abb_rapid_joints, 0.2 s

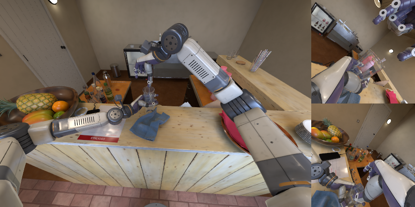R joints 82 13 -52 89 70 -81 23, 565 80 1340, -2 19 -98, 67 73 13, 52, tips 15 1 125, 15 92 125, 7 44 74, -10 40 66, -22 39 59. L joints 65 50 -87 110 131 13 27, 563 16 1210, 5 -100 -7, -100 -5 0, 27, tips 16 -33 122, 21 -96 127, 4 -54 124, -12 -73 122, -28 -77 109. Torso joints 866. Base. Head 2 42. Camera 133 3 1584, 74 3 -67, 4 -100 0
T_ROB_R: MoveAbsJ [82.3,12.7,-52.4,89.0,70.3,-81.5,22.8], vmax, fine, tool0;
T_ROB_R: g_MoveTo 51.7;
T_ROB_R: Set_thumb [15.4,1.1,124.6];
T_ROB_R: Set_index [15.1,91.8,125.4];
T_ROB_R: Set_middle [6.6,43.8,73.8];
T_ROB_R: Set_ring [-9.7,40.1,66.1];
T_ROB_R: Set_little [-21.6,39.4,59.1];
T_ROB_L: MoveAbsJ [65.2,50.1,-87.3,110.4,131.0,13.5,27.3], vmax, fine, tool0;
T_ROB_L: g_MoveTo 26.9;
T_ROB_L: Set_thumb [15.5,-32.7,122.4];
T_ROB_L: Set_index [21.1,-95.5,127.2];
T_ROB_L: Set_middle [3.9,-53.8,123.8];
T_ROB_L: Set_ring [-12.4,-73.2,121.6];
T_ROB_L: Set_little [-27.8,-76.6,108.9];
Set_torso [866.2];
Set_base [0.0,0.0,0.0];
Set_head [2.1,42.2];

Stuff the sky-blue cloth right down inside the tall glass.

T_ROB_R: MoveAbsJ [83.8,15.6,-53.1,97.2,74.7,-85.5,23.2], vmax, fine, tool0;
T_ROB_R: g_MoveTo 36.1;
T_ROB_R: Set_thumb [15.4,13.4,124.5];
T_ROB_R: Set_index [15.1,79.2,125.4];
T_ROB_R: Set_middle [6.6,43.8,73.9];
T_ROB_R: Set_ring [-9.8,40.4,66.0];
T_ROB_R: Set_little [-21.2,39.6,58.3];
T_ROB_L: MoveAbsJ [65.5,50.2,-87.5,110.4,131.3,13.4,27.2], vmax, fine, tool0;
T_ROB_L: g_MoveTo 11.8;
T_ROB_L: Set_thumb [16.0,-45.6,118.9];
T_ROB_L: Set_index [21.1,-91.6,127.7];
T_ROB_L: Set_middle [4.2,-50.5,122.6];
T_ROB_L: Set_ring [-12.4,-73.1,121.6];
T_ROB_L: Set_little [-27.6,-76.1,109.0];
Set_torso [865.1];
Set_base [-0.1,-0.1,0.0];
